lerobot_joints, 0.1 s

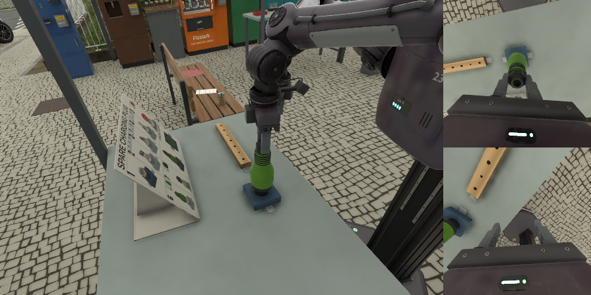R joints 140 57 -129 127 -79 23 8, 384 -251 149, 0 0 -100, -57 -82 0, 72. L joints 129 0 -116 80 -72 43 164, 495 -32 210, 0 0 -100, 5 100 0, 35. Torso joints 703. Base. Camera 633 435 583, -5 -79 -62, -99 13 -9
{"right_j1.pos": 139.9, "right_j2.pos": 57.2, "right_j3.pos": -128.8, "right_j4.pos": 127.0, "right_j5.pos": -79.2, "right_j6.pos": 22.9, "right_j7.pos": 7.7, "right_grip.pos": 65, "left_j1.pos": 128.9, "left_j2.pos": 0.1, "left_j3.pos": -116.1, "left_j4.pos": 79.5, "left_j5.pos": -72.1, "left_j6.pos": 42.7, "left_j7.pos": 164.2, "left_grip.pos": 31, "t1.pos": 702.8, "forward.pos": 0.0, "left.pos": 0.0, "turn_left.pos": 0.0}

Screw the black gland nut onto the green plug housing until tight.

{"right_j1.pos": 139.9, "right_j2.pos": 57.1, "right_j3.pos": -128.7, "right_j4.pos": 126.9, "right_j5.pos": -79.2, "right_j6.pos": 22.9, "right_j7.pos": 7.7, "right_grip.pos": 65, "left_j1.pos": 128.8, "left_j2.pos": 0.2, "left_j3.pos": -116.3, "left_j4.pos": 79.7, "left_j5.pos": -71.9, "left_j6.pos": 42.6, "left_j7.pos": 163.3, "left_grip.pos": 23, "t1.pos": 702.5, "forward.pos": 0.0, "left.pos": 0.1, "turn_left.pos": 0.0}
